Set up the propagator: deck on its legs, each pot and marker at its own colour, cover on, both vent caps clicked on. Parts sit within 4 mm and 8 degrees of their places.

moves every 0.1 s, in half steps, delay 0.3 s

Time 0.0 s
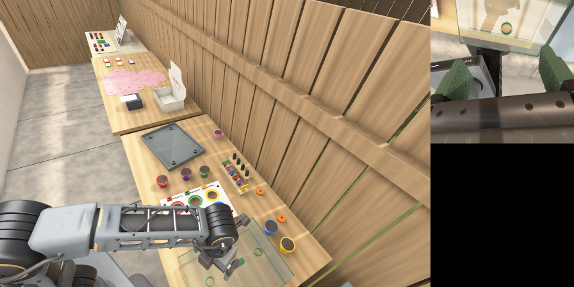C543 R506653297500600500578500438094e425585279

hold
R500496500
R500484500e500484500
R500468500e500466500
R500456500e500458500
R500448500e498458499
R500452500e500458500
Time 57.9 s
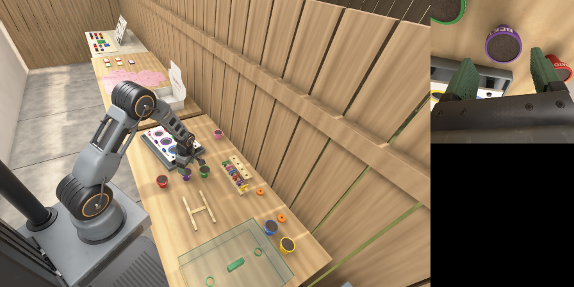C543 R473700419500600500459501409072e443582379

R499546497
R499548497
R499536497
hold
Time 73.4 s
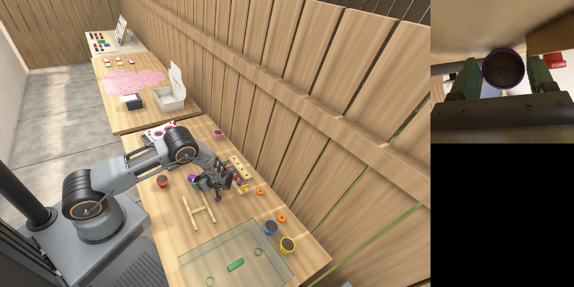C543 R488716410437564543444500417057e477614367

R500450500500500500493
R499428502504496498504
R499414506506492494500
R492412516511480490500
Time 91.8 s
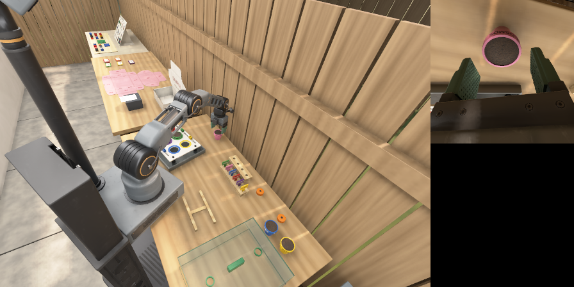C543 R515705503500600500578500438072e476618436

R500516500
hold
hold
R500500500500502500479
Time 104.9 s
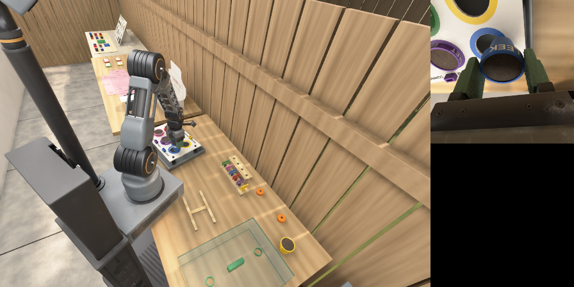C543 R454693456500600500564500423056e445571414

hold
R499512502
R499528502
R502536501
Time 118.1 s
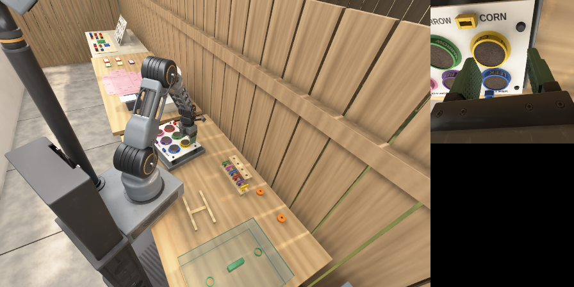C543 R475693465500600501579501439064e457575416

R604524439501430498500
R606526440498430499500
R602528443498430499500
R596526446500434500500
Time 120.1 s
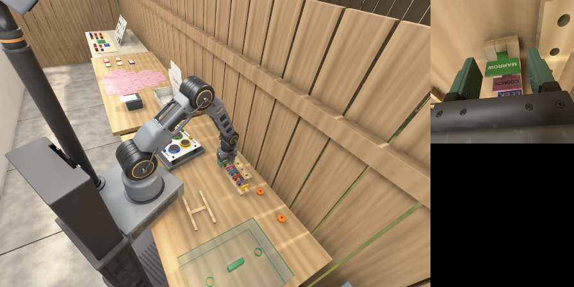C543 R525710438500600500588499548064e487590409

hold
hold
hold
hold
hold
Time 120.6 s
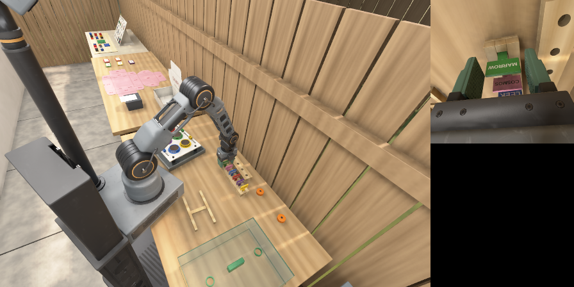C543 R525710438500600500588499548049e487590409

hold
R500496500500500500495
R500476500
R497456505500502500500
R478446522499514502500
R456446541499526502500
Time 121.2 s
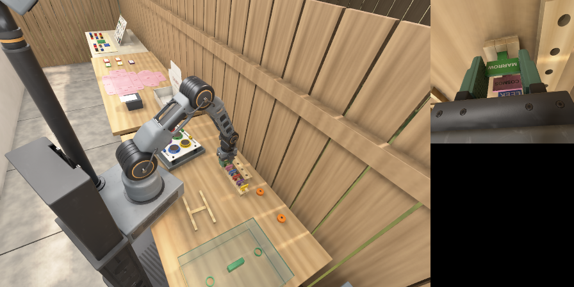C543 R525709438500600500588500548044e486588408

R435456561500538500500
R421466576500546500500
R414474584500550500500
R413478586502552501500
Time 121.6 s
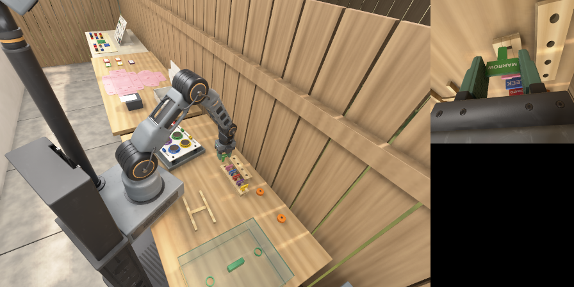C543 R518697445500600500594500535044e477581409

R413480583502554501500
R413482583501554503500
R413482586499552502500
R413482586500552500500
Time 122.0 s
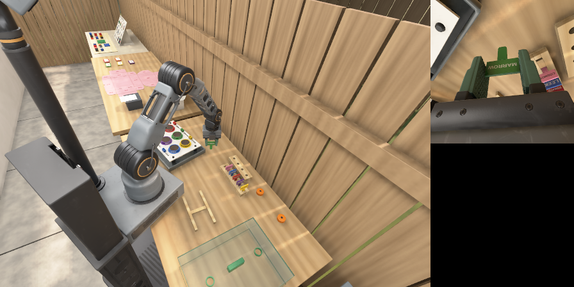C543 R499692462501600500600499497044e466579416

R412484585502554501500
R412486585502554501500
R414496584500552500500
R421506576500548500500
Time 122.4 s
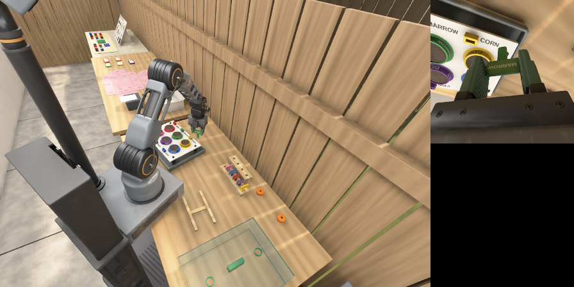C543 R479688480500600500591500458044e455581423

R444520555502534501500
R469528533502520501500
R487520513
hold
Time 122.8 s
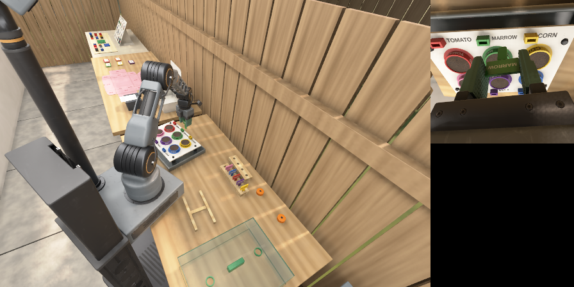C543 R461687497500600500569499428044e448587431

hold
hold
hold
hold
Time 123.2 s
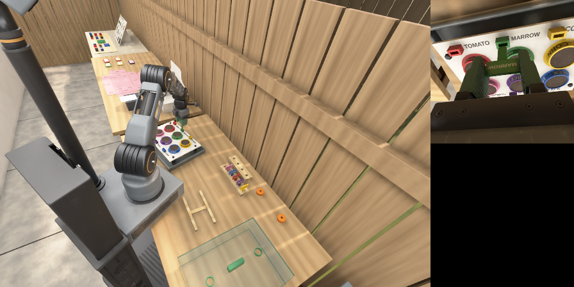C543 R458691500500600500565500424044e447589433

hold
R503500499
hold
R500500500500502500500
R500500500
hold
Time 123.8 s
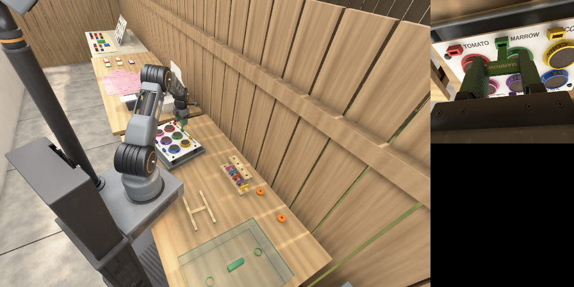C543 R458691500500600500565500424044e447589433

R500502500
R500508500
R500512500
R500512500
R500510500
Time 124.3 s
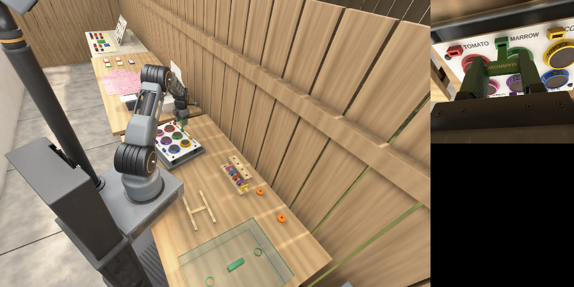C543 R458691500500600500565500424044e447590433

R500510500
R500512500
R500512500
R500510500
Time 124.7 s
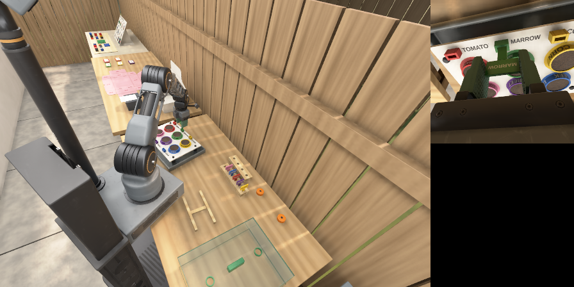C543 R458694500500600500565500424044e447591434

R500510500
hold
hold
hold
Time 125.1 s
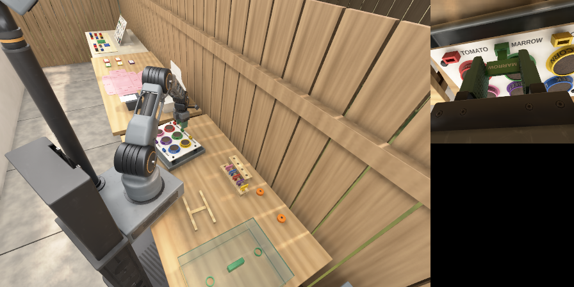C543 R458696500500600500565500424044e448592435

R500500500500500500514
hold
hold
hold
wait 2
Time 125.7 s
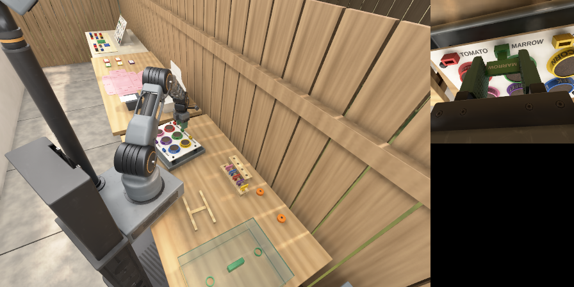C543 R458697500500600500565500424044e448593435

hold
hold
R501486498
R502460497500498500500
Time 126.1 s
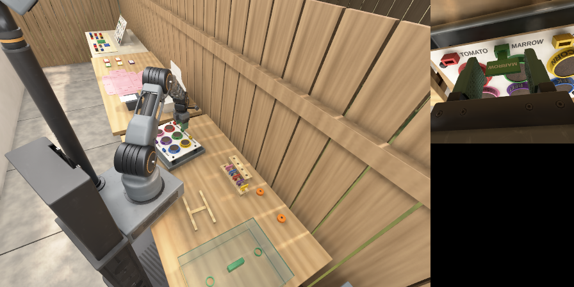C543 R458697500500600500565500424058e448593435

R515446483500490500500
R538450460500478500500
R563468438500466500500
R581488420500456500500
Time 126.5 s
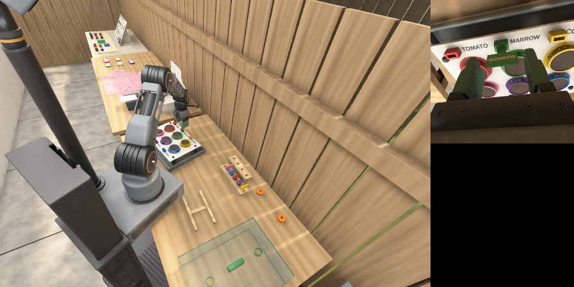C543 R459690498500600500567500426058e448588432

R589504411500450500500
R590516409500450500500
R590522409498450499500
R590526409498450499500
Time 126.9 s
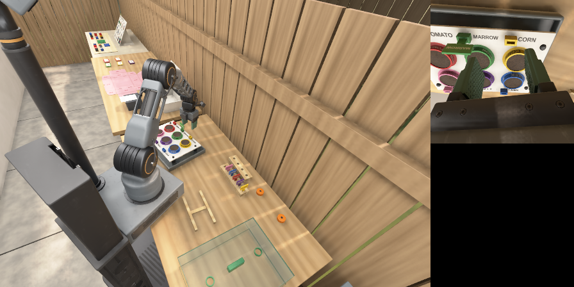C543 R476686482500600501587501450058e455580422

R590526409500450500500
R590526409500450500500
R588528408498450499500
R589528411498450499500
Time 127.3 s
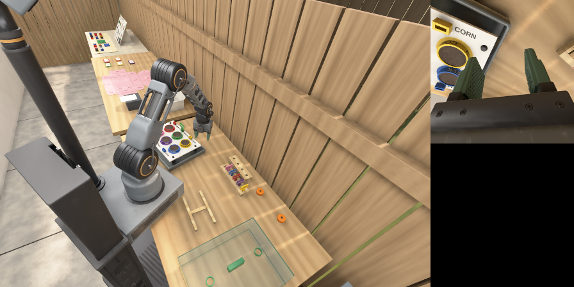C543 R496691463499600501599501486058e466578415

R589528411498450499500
R588526413499450497500
R576524424501458498500
R558518442500468500500
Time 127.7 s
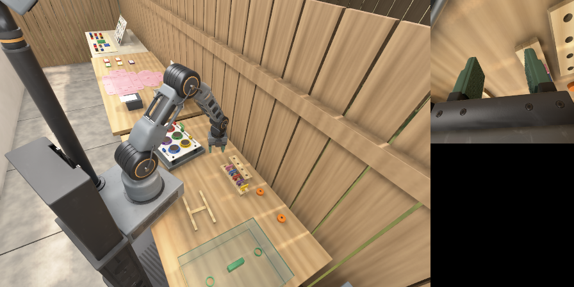C543 R516697443499600500597501524058e478580408

R538510464498480499500
R514506485
hold
hold
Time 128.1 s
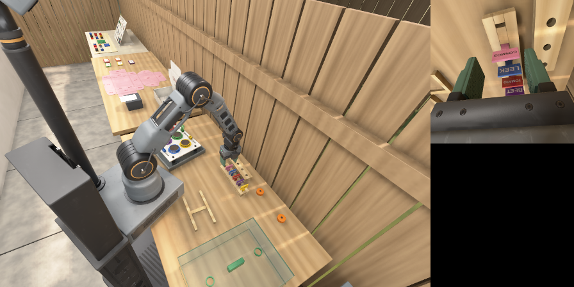C543 R529701430499600500588500547058e486584402

hold
R502516501
R502534501
R500542500500498500500
